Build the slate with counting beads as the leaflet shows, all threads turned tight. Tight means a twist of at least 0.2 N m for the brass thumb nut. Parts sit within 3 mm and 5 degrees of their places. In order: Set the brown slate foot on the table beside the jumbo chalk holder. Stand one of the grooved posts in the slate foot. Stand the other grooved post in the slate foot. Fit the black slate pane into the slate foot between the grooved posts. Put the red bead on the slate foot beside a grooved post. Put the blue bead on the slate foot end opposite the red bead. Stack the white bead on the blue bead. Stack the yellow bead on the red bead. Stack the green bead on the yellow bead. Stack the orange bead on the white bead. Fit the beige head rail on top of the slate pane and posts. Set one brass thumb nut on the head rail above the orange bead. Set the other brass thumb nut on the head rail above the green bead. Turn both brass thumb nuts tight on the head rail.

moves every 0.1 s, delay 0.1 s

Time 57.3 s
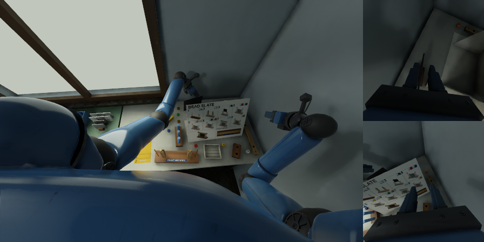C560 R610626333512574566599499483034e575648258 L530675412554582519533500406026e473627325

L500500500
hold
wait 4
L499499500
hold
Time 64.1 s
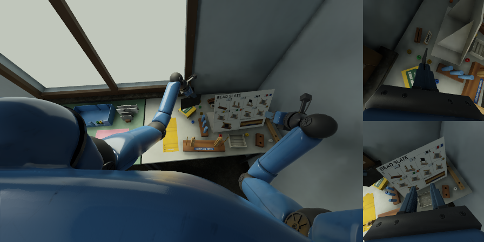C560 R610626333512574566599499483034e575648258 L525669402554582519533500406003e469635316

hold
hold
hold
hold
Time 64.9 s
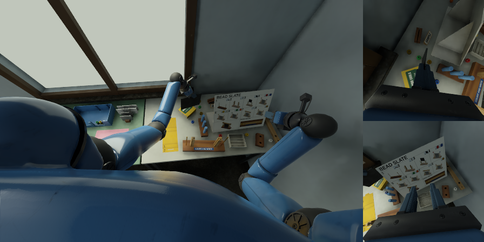C560 R609626333512574566599500483034e575648258 L525669402554582519533500406003e468635315

L509485478500503500500
L513479468500505499500
L515475459500506499500
L515473452499507500500
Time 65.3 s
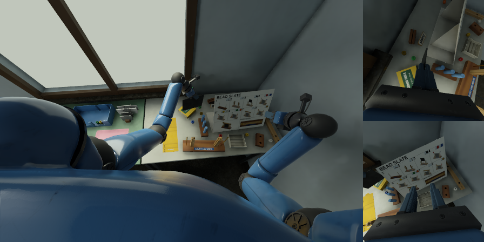C560 R610626333512574566599499483034e575648258 L529663393555582517529500404003e470638311

L513474448499508500500
L513477446500508500500
L517483446500507500500
L520487446500507500500
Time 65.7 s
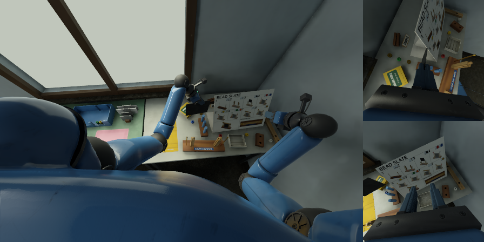C560 R609626333512574566599499483034e575648258 L535652371557582511519500402003e471643302

L520490445500507501500
L519491443500507501500
L517491442500508500500
L513491444500507500500
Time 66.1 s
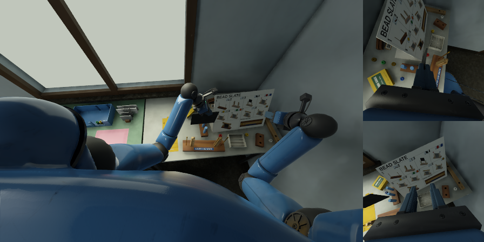C560 R609626333512574566599499483034e575648258 L543648347557582506509501400003e472647292

L508493453499506500500
L504494465499505500500
L502496479
L501498490500501500500
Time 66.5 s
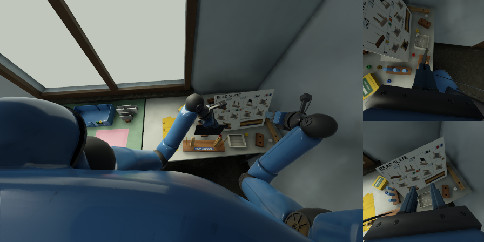C560 R610626334512574566599499483034e575648259 L547645327557582500500501400003e472649284

L500499496
hold
hold
hold
hold
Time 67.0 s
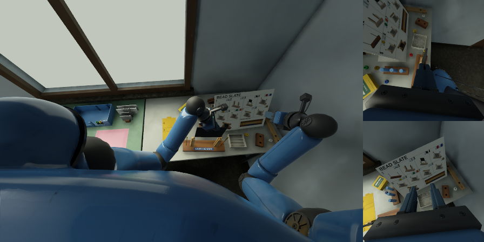C560 R609626333512574566599499483034e575648258 L547644324557582500499500400003e471650283

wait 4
L500500499
hold
L500502499
L500503500
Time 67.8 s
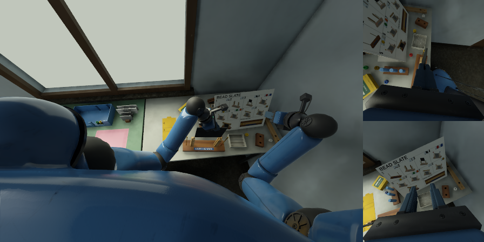C560 R609626333512574566599499483034e575648258 L547645324557582500499501400003e471650282

L499504500
L499504500
L499505499
L500505499
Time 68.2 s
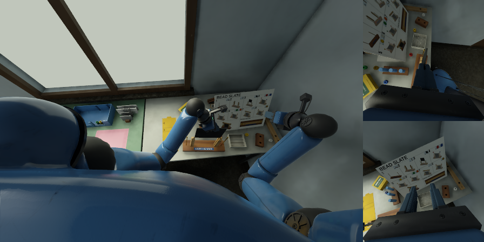C560 R609626333512574566599499483034e575648258 L547647324557582500499501400003e470650281

L500504500
L500504500
L499505500
L499505499
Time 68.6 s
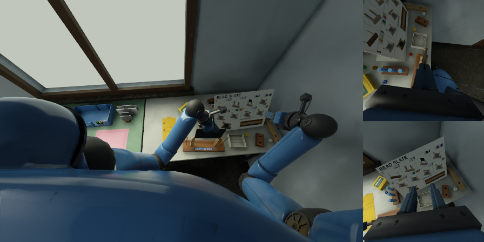C560 R609626333512574566599499483034e575648258 L547649324557582500499500400003e469651280

L500504500
L500504500
L500504500
L499504500
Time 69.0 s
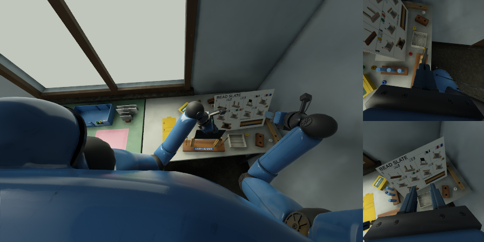C560 R609626333512574566599499483034e575648258 L547652324557582500499500400003e468651279

L499502499
hold
L500500500
hold
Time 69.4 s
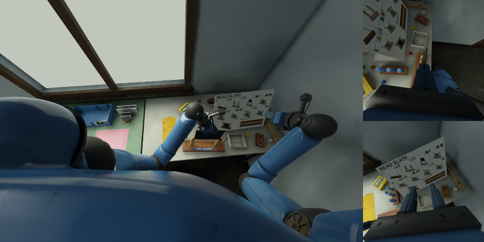C560 R609626333512574566599499483034e575648258 L547653324557582500499500400003e467651279

L500499500
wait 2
L500502499
L500507499
L499514500
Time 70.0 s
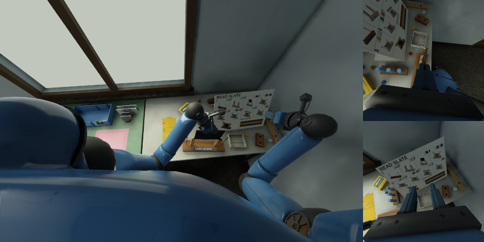C560 R609626333512574566599499483034e575648258 L547653324557582500499500400003e467651278

L499519500
L500523500
L500526499
L499527499
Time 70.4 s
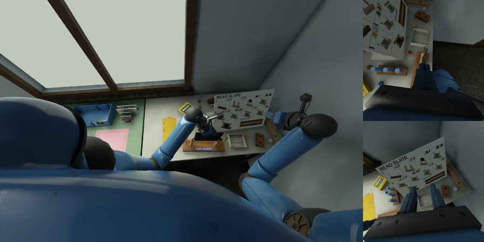C560 R609626333512574566599499483034e575648258 L547662324557582500499500400003e464652275

L499527500
L499527500
L500525500
L500521499
